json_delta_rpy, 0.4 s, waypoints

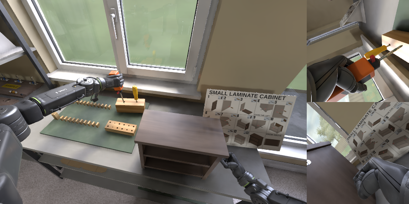R 456 -196 847, 17 99 0, 99 -17 0, 0, tips 18 37 68, 14 40 105, 5 36 63, -8 33 56, -19 32 50. L 715 345 993, 92 15 -37, -18 98 -5, 25, tips 12 -16 106, 18 -61 108, 4 -46 101, -13 -45 98, -26 -64 93. Base. Head 12 42. Camera 136 18 1406, 73 15 -67, 21 -98 0

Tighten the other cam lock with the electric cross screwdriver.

{"right": {"position": {"x": -0.8, "y": -0.6, "z": 0.4}, "rotation": {"roll": 0.1, "pitch": 0.0, "yaw": 0.0}, "grip": 0.01, "thumb": {"thumb_x": 0.4, "thumb_y": 0.9, "thumb_z": -0.6}, "index": {"index_x": -0.1, "index_y": -0.1, "index_z": 0.7}, "middle": {"middle_x": 0.3, "middle_y": 0.4, "middle_z": 0.2}, "ring": {"ring_x": -0.2, "ring_y": -0.3, "ring_z": 0.0}, "little": {"little_x": 0.0, "little_y": 0.0, "little_z": -0.1}}, "left": {"position": {"x": 37.6, "y": 1.5, "z": -5.1}, "rotation": {"roll": 6.7, "pitch": 0.0, "yaw": -0.5}, "grip": 0.12, "thumb": {"thumb_x": -1.6, "thumb_y": -23.5, "thumb_z": -3.1}, "index": {"index_x": -0.6, "index_y": 16.6, "index_z": -4.8}, "middle": {"middle_x": 0.1, "middle_y": 13.4, "middle_z": -8.6}, "ring": {"ring_x": 3.7, "ring_y": 11.6, "ring_z": -6.8}, "little": {"little_x": 1.5, "little_y": -0.5, "little_z": 0.1}}, "base": {"forward": 0.0, "left": -0.4, "turn_left": 0.0}, "head": {"pan": -0.1, "tilt": 0.0}}
